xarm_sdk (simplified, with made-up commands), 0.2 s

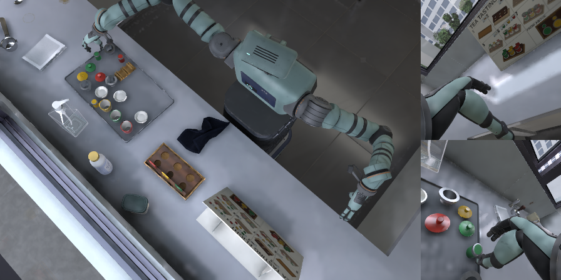R 440 -713 89, 0 1 -100, 78 -63 0, 41, tips 13 13 105, 18 66 106, 4 66 105. L 253 562 145, 0 0 -100, -94 -34 0, 81, tips 13 10 103, 18 -89 104, 3 -89 105. Base. Camera 781 306 1479, -26 -22 -94, -68 73 2
right.set_servo_cartesian([439.6, -713.0, 88.7, -179.9, -0.5, 51.2])
right.set_gripper_position(430)
right.move_thumb(12.5, 12.8, 105.0)
right.move_index(18.0, 66.2, 105.8)
right.move_middle(3.8, 66.2, 105.4)
left.set_servo_cartesian([252.8, 561.9, 145.4, -179.9, -0.3, -70.2])
left.set_gripper_position(850)
left.move_thumb(12.7, 10.3, 103.3)
left.move_index(17.8, -89.0, 104.3)
left.move_middle(3.5, -89.5, 105.3)
base.move(0.0, 0.0, 0.0)

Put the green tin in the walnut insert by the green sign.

right.set_servo_cartesian([434.5, -733.3, 87.9, -180.3, -0.1, 49.7])
right.move_thumb(12.6, 12.6, 105.0)
right.move_index(18.0, 66.3, 105.8)
right.move_middle(3.8, 66.2, 105.3)
left.set_servo_cartesian([252.9, 562.0, 145.3, -179.9, -0.4, -70.2])
base.move(0.0, 0.1, 0.0)
